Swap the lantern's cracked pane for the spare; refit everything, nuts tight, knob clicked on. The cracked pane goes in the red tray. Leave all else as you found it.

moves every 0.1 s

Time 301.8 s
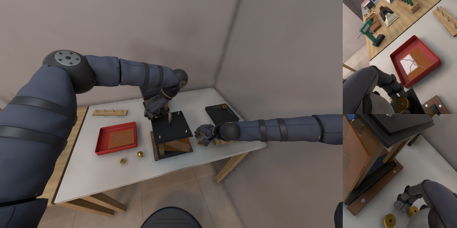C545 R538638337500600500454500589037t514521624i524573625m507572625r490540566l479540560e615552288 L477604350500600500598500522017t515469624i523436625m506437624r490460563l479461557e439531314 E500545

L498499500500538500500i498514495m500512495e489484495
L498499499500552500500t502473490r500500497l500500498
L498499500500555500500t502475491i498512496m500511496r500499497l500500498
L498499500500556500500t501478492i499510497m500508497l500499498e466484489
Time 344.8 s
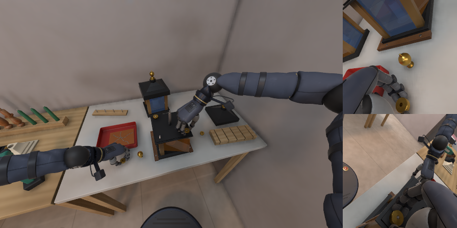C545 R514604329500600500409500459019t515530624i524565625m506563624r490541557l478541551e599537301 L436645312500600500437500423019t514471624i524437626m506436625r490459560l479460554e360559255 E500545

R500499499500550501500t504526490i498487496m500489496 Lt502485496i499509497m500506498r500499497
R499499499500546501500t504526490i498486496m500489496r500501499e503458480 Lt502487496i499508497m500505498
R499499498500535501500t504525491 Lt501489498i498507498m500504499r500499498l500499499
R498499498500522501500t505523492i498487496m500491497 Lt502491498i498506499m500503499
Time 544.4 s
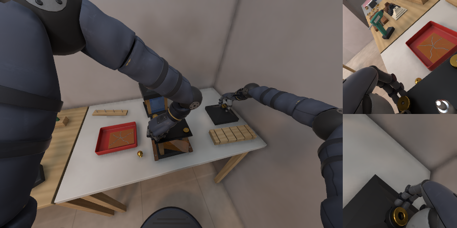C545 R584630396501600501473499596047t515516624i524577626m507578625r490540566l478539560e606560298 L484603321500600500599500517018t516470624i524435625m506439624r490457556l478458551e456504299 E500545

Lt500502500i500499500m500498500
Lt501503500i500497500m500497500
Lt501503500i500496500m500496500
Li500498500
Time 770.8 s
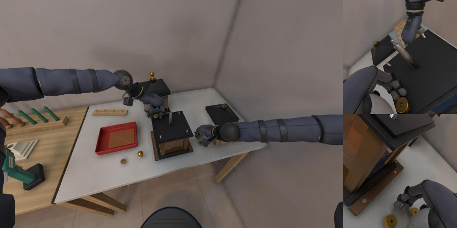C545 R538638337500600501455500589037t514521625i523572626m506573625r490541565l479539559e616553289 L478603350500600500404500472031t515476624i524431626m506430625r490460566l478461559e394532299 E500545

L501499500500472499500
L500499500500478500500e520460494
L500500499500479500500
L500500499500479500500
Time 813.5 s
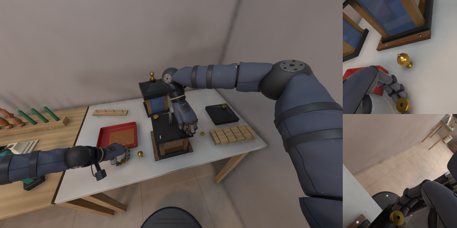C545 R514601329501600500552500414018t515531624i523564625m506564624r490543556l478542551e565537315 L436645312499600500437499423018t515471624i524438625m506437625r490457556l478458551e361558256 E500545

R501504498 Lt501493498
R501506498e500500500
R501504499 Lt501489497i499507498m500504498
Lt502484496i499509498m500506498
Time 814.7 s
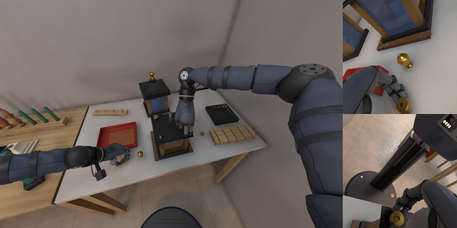C545 R514603328501600500491500400018t514530624i523563625m506563624r490543556l478542551e577538312 L436645312499600500437499422019t515471624i524438625m506437625r490457556l478458551e361559256 E500545

R500499499500554501500t504516495i499492498m500495498e543493481 Lt502492498
R500499499500554501500 Lt502487497i499508498m500504499
R500499499500553501500 Lt503481495i498510497m500507498
R500499499500553501500 Lt502480494i498511496m500507497
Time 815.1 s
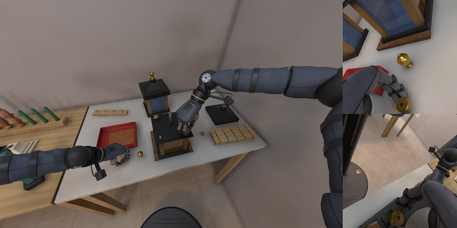C545 R514603328501600500418501443018t515530624i524563625m506563624r490543556l478542551e595535303 L436645312499600499437499423018t515471624i524438625m506437625r490457556l478458551e361558256 E500545

R500499499501553501500t503515495 Lt502482495i498511497
R499499499501550500500t503514496i498493497m500496498 Lt502486496i499509497m500505498
R499499499500546501500 Lt502489497i499508498m500504499
R499499499500534501500t503515495i498492497m500495498e490458485 Lt501491497i499507498m500503499
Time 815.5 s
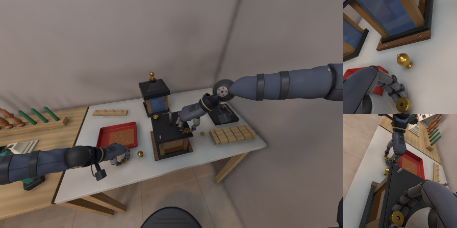C545 R514603328501600500400501504018t515530624i523563625m506564624r490543556l478542551e602524294 L436645312499600500437499422018t515470624i524438625m506437625r490457556l478458551e360559256 E500545

R499499499501521500500t503520493i499490497m500493497 Lt501492498i499506498m500502499
R499499500501515500500t504525491i499487496m499490496 Lt501494499i499505499m500502500
R499499500500514500500t505527490i498486496 Lt501493499r500500501l500500501
R499499500500513500500i498487496e475470494 Lt502491498i498506498m500503499
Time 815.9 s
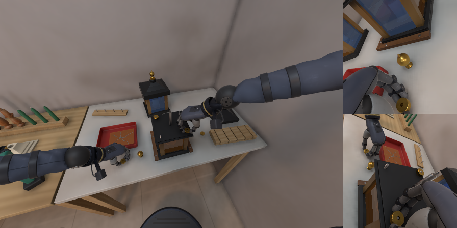C545 R514603328500600500408500538017t514531624i524563625m506563624r490543556l478542551e595510290 L436645312499600500437499423019t515472624i524438626m506437625r490457556l478458551e360558256 E500545

R499499500501513499500t505524491i498488496e479476495 Lt502493498i499505498m500502499
R499499500501513499500t504521492i498489496m500493497e488486496 Lt502495499i499504499m500501500r500501501l501501501
R499499499500513500500t503518494i498491497m500494498e494494498 Lt501496499i499503499
R500500499500516500500t503516495i499492497m500495498e508508502 Lt501494499i499504499m500501500r500501502l501501502
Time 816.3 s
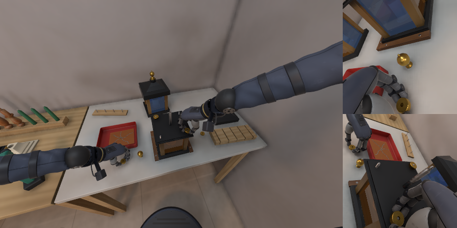C545 R514603328500600500417500555017t515531624i523563625m506563624r490543556l478542551e589503288 L436645312499600500437499423019t515472624i524438625m506437626r490458558l478459552e361558256 E500545

R499500499500521500500t503515496i499492498e521524506
R499499500500524500500t504514496e522531509 Lt501495499
R500499500500524500500 Li499504499
R500500500501529500500i499493498m501495498 Lt501496499i499503499m500500499r500500501l500500501
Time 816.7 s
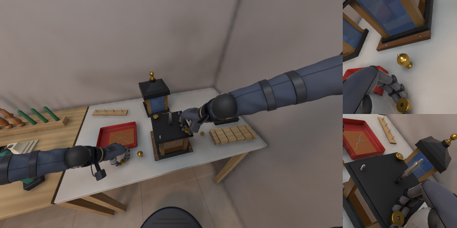C545 R514603328500600499438500579018t515531624i523564625m506564624r490543556l478542551e596513291 L436645312499600500437499422019t515472624i524438625m506437626r490458559l478459554e360558256 E500545

R499500500501540499500t503513496m501496498 Lr500501502
R499499500500549499500m500496499e463496521 Ll501501501
R499500501500553500500 Lt501492499i499505499m500502500
R499500501501554500500i498492497e447492519 Lt501488497i499507498m500505499r500499499l501500499
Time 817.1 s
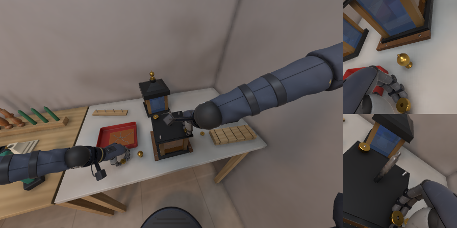C545 R514603328500600500500500600018t515530624i524563625m506564624r490543556l478542551e584513299 L436645312499600500437499422020t515472624i524437625m506437625r490459561l479460555e361559256 E500545

R500499501500554499500 Lt501484495i499510497m500507498r500499497l500499498
R500499501500553499500t503515496 Lt501487497i499508498m500505499
R500500501500553499500t503517495i499491498m500495498e466517518 Lt501491498i499506498m500503499r500499497l500499498
R501499500500554499500t504519494i499491497m500494497 Lt501494499i499505499m500502499l500499498
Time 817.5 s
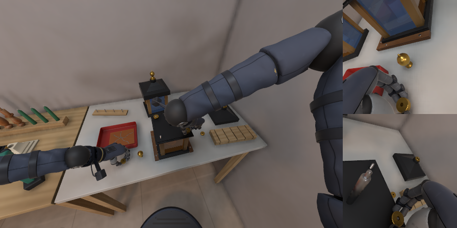C545 R514603328500600501563500578018t515530624i523563625m506564624r490543556l478542551e566515306 L436645312499600500437499423018t515471624i524438626m507437626r490458558l478459553e361558256 E500545

R501499500499554500500 Lt501495499i499504499m500501499l500500499
R501499500499549500500t503517495m500495498 Lt501496499i499503499r500500501l500500501
R501499500499540500500e484505504 L500500500t501496499r500501502l501501502
R500500499499533499500e470477489 Lt500497499m499500500r500501503l501501503
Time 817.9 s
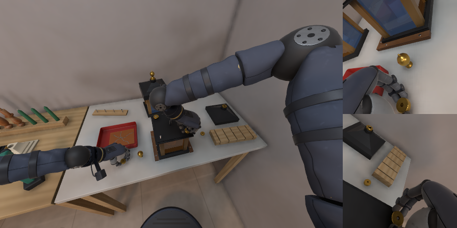C545 R514603328500600501600500510018t515530624i523563625m506563624r490543556l478542551e558520310 L436645312499600500437499422020t515472625i524438625m507437625r490458558l478459553e361558256 E500545

R500499499499530499500t502514496i499493498m500496499e458460478 Lr500501503l501501503
R500499500500520500500t501506499i500498500m500499500e469471482 Lt501494499m500501500
Rt500499500i500501500m500501500 Lt501490498i499505499m500503499r499500500l500499500
Rt500498500i500501500m500502500 Lt502487497i499507498m500505498r500499498l500499498
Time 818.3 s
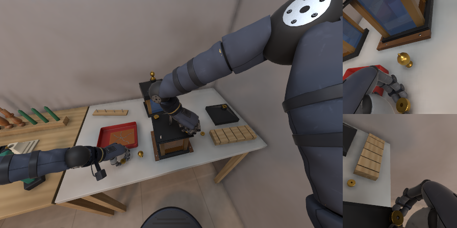C545 R514603328501600500598499481020t515530624i524565625m506565625r490543556l478542551e546510304 L436645312499600500437499422019t515472624i524438625m506437625r490459561l479460555e361559256 E500545

Rt500496500i499502500m500503500 Lt501489497
Rt500497500i500504500m500504500 Lt501491498i499506498m500503499r500499497l500499498
Rt500497500i500503500m500501500 Lt501493499i499505499m500502500l500499498
Rm500501500r500499502l500499502 Lt501494499i499504499l500500499
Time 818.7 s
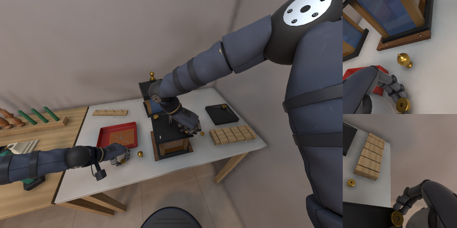C545 R514603328500600500598500481027t515526624i524568625m506568624r490543556l478542551e546510304 L436645312499600500437499422019t515471624i524438625m506437625r490458558l478458553e361559256 E500545

R501500500t500498500i500501500m500501500r500499504l501498503 Lt501495499m500501500
Ri500501500m500502501r500497505l501498505 Lt501496499i500503499r500501501l501501501
R500500500500498500500i500501500r500499506l500499503 Lt501497499r500501502l501501502
R500500499500481500500i500501500e511503503 Lr500501503l501501503
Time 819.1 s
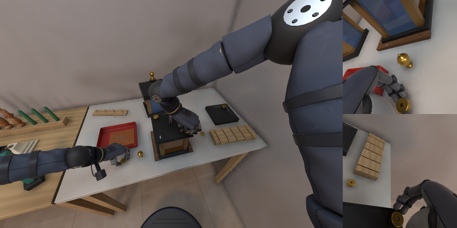C545 R514603328500600500598500482030t515524624i524569625m506569625r490540560l479540555e546510304 L436645312499600500437499423020t515472625i524438625m506437626r490458558l479459553e361559256 E500545

R500500499500461500500r500501503l500500502e525508506 Lt501497499i499502499m500500499r500501503
R501500500500450500500r500500502e535513508 Lr500501503l500501502
R501500500500447500500r500500502e540517508 Lt501495499i499503499m500501499
R500500500500447500500l500500502e544518506 Lt501491498i499505499m500503499
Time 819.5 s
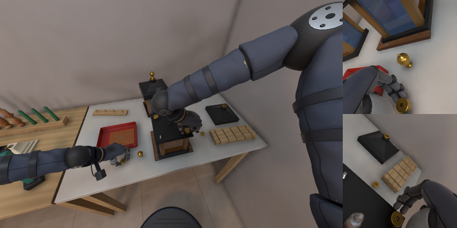C545 R514603328500600500588500547031t515524624i524570625m506570625r490540565l478539557e559514307 L436645312499600500437499423020t515472624i524437625m506436625r490460562l479461556e361558256 E500545

R500500500500448500500 Lt501485496i499508498m500506498r500499498l500499499
R500500500501448501500 Lt502480494i498511497m500509497r500500497l501499498
R500500500501447501500l501500501 Lt502482495m500508498r500500497l501499498
R500500500500447500500e549502483 Lt502485496i499509497m500506498r500499497l500499498
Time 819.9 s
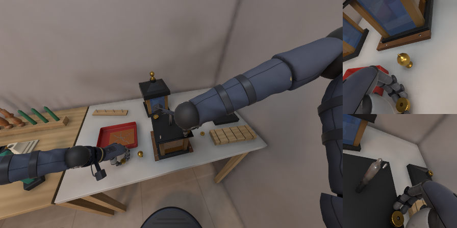C545 R514603328500600500530500595031t515524624i524570625m506570625r490541566l478539559e578518304 L436645312500600500437499423018t515470624i523438626m506437625r490459560l479460554e361558256 E500545

R501500500500448500500 Lt501488497i499507498m500504499r500499497l500500498
R501500500500448500500e549505476 Lt501493498i499505498m500502499l500500498
R501500500500448501500 Lt501495499i499504499r499499499l500499498
R500499500500455501500 Lt501496499i499503499m500501499l500499500
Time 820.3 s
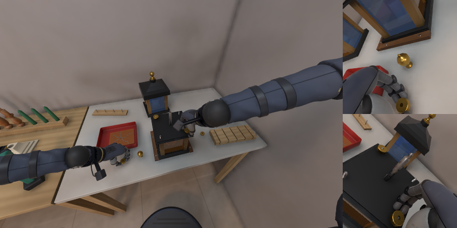C545 R514603328501600500455500589031t515524624i524570625m506570625r490541566l479539560e597520295 L436645312499600500437499423019t515471624i524438625m506437625r490458557l478459552e361558256 E500545

R500500501500465501500e514496487 Lm500501500r500500502l500500502
R500500501499469500500
R500499502499471500500e503495495 Lr500501502l501501502
R500499502500473501500e511515499 Lt501495499
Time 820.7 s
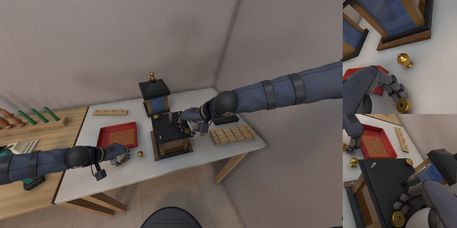C545 R514604328501600500421501562031t515524624i524570625m506570625r490541566l479539560e601518291 L436645312499600500437499423020t515472624i523438625m506437625r490458559l478459554e361558256 E500545

R501500501500474501500e516530503 Li500504499m500502499
R501500501500474500500 Lt501494499
R501500501500472500500
R500500500500467500500
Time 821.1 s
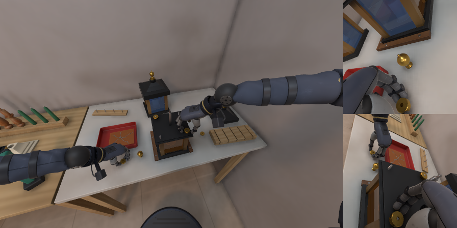C545 R514603328501600500403501522031t515524624i524570625m506570625r490541566l479539560e606530293 L436645312499600500437499422019t515472624i524438625m506437625r490459560l479460554e360558256 E500545

R499500499500462500500 Ll500500499
R500501500500457500500e487525518
R500501500500452500500 Lt500495499l501500500
R499500500500448501500e469516525 Li499503499m500501500l500500501
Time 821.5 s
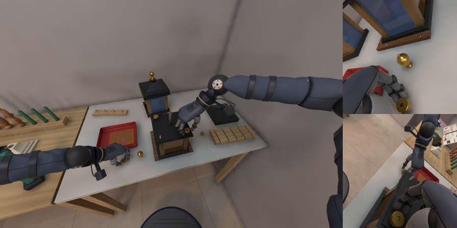C545 R514603328501600500404501471031t515524624i524570625m506570625r490541566l479539560e601542301 L436645312499600500437499422019t515472624i524438625m506437625r490459560l478460554e360558256 E500545

R499500500500447500500 Lt500496499r500500501
R499500501500447500500e457506525 Ll500500501
R500501500500447499500 Lr500500501
R500501500501447499500e456499518 Lr500500501l501500501
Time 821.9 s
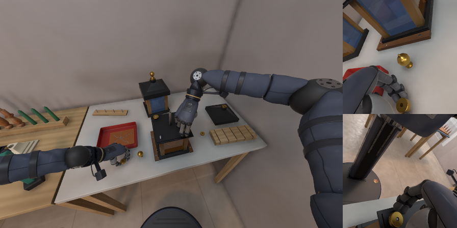C545 R514603328499600500452499412031t515524624i524570625m506570625r490541566l479539560e585546310 L436645312499600500437499422020t515472624i524438625m506437626r490459560l478460555e361558256 E500545

R500501500501447499500t500501500m500499500 Lt501494499
R500499501501447499500t500505500i500496500m500495500e460493511 Li499504499m500502499r500500499l501500500
R500500500501447499500m500495500e463484507 Lt501493498l500500499
R501500501501460498500t500505500i500496500m500495500
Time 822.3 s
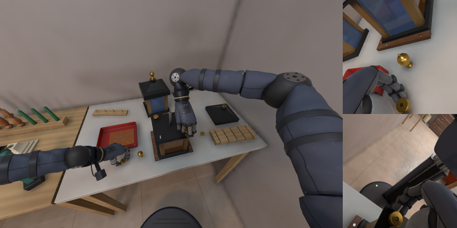C545 R514603328499600499527500404026t515526624i524568625m506567625r490541566l479539560e569543315 L436645312499600500437499422019t515472624i524438625m506437625r490459561l479460555e361558256 E500545

R501500500501481498500t501506499m500497499 Lt501494498l500500499
R501500500501495499500t502521493i499492497m499491496r500500498l500500498 Lt501493498m500503499r500499499
Rt503529489i498488496m499488494r500500497 Lt501489497i499507498m500505498r500499498l500499498
R501500500l501500497 Lt502485496i499508498m500506498r500499498
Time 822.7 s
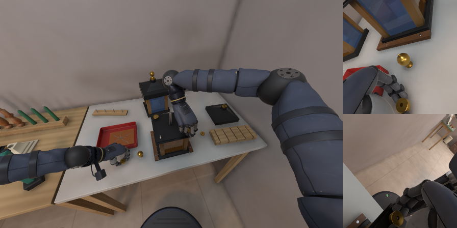C545 R514603328500600500552500415018t516530624i523564624m506562624r490541564l479539558e566542315 L436645312499600499437499423019t515471624i524438625m506437625r490458559l478460554e361558256 E500545

R501500499501514500500t503530488i498487496m500487495r500500497e506498499 Lt502484496i499509498m500506498r500499498l500499498
R501500499501535500500t502529488r500500497l501500498 Lr500499498
R501500499500549500500t502528489m500488495l500500498e530501493 Lt502486497i499508498
R501500499500553500500t502525491i499490497m500490496r499500497l500500498 Lt501490498i499506498m500504499l500500499
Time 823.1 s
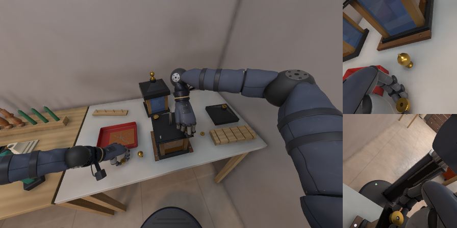C545 R514604328500600500513500401017t515530624i523563624m506562624r491540561l479539555e573542314 L436645312499600500437499422018t515471624i524438626m506437625r490457557l478459552e361558256 E500545

R501500499500554500500t502520493i499493498m500492497l500500498e540499487 Lt501492498i499505498m500503499
R500500499500554500500t502516495i499495499m500494498r500501497l500500498 Lt501494498i499504498m500502499l501500500
R500499499500554500500t502511497i499497500m500496499l500501498e543495480 Lt501495499i499503499m500501500r500501501l501500501
R500499499500554501500t502508498i499499500m500497499r500501498l500501498 Lt501496499i499502499r500501502l501501502
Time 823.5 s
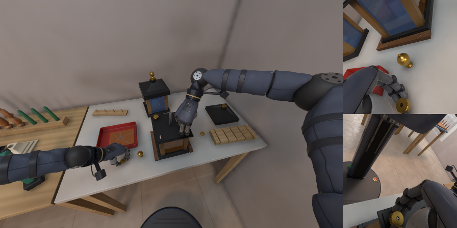C545 R514603328501600500440501420018t514530624i524563625m507563625r490541558l479540553e589541308 L436645312499600499437499423019t515472624i524438625m506437625r490457557l478459551e361558256 E500545

R500500499501554501500t502507498m500498499r499501499e540488474 Lt501495499r500501503l501501503
R500500499501554500500t503506499i500500499m500498499r499502499l500501500
R500500499500552500500i500499500r500501500e526475474 Li499503499
R500500499500547501500t503511497i500496499m499495498 Lt501493498i499504499m500502498
